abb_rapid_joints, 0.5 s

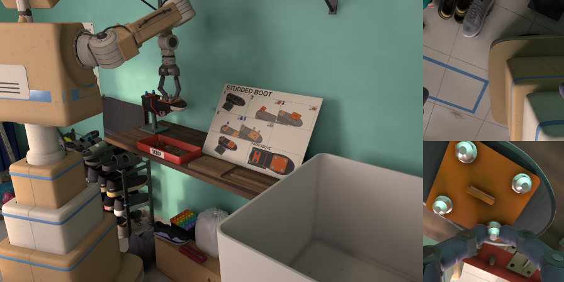R joints 125 37 -128 99 -70 23 -123, 412 -325 940, 0 0 -100, 1 -100 0, 7, tips 0 -12 145, 0 12 146. L joints 3 16 -35 119 35 -114 94, 272 218 727, 0 0 -100, 0 -100 0, 126, tips 0 75 146, 0 -74 147. Torso joints 463. Base. Camera -911 -860 1269, 91 24 -35, 26 -97 0
T_ROB_R: MoveAbsJ [124.7,37.3,-127.7,99.3,-69.6,22.7,-123.1], vmax, fine, tool0;
T_ROB_R: g_MoveTo 7.4;
T_ROB_R: Set_thumb [0.0,-12.3,145.0];
T_ROB_R: Set_index [0.0,11.7,146.0];
T_ROB_L: MoveAbsJ [2.7,16.4,-35.4,119.3,35.3,-114.5,93.6], vmax, fine, tool0;
T_ROB_L: g_MoveTo 126.1;
T_ROB_L: Set_thumb [0.0,74.6,146.0];
T_ROB_L: Set_index [0.0,-74.1,146.5];
Set_torso [462.7];
Set_base [0.0,0.0,0.0];

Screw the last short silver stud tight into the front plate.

T_ROB_R: MoveAbsJ [122.3,38.5,-123.1,98.7,-73.5,21.2,-58.1], vmax, fine, tool0;
T_ROB_R: g_MoveTo 0.0;
T_ROB_R: Set_thumb [0.0,7.8,134.3];
T_ROB_R: Set_index [0.0,-19.1,127.9];
T_ROB_L: MoveAbsJ [2.7,16.5,-35.5,119.4,35.3,-114.5,93.7], vmax, fine, tool0;
Set_base [-0.1,0.1,0.0];
